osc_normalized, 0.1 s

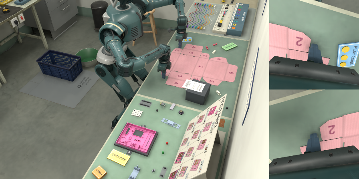R 381 -189 12, 0 0 -100, 0 100 0, 0. L 379 186 12, 0 0 -100, 0 100 0, 0. Base. Camera 791 -1419 1082, -34 66 -67, 91 40 -6

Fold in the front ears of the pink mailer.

[-0.002, 0.002, 0.009, 0.000, 0.000, 0.000, 1.00, 0.002, 0.002, 0.006, 0.000, 0.000, 0.000, 1.00, 0.000, 0.000, 0.000]
